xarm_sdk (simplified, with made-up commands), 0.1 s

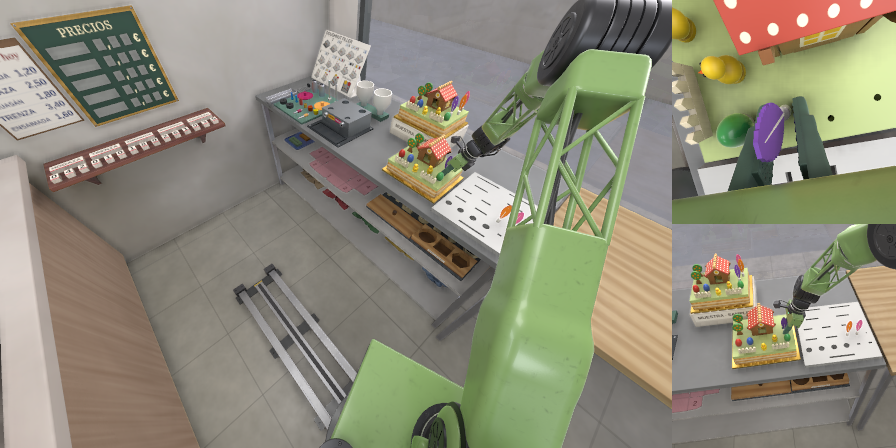R 957 215 52, 14 39 -91, 94 -34 0, 19. Camera 6 230 760, 54 29 -79, 47 -88 0
arm.set_servo_cartesian([957.3, 214.5, 52.5, 179.9, -24.2, 70.2])
arm.set_gripper_position(156)

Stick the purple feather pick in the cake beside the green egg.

arm.set_servo_cartesian([958.2, 215.1, 53.5, 179.9, -24.2, 70.2])
arm.set_gripper_position(213)
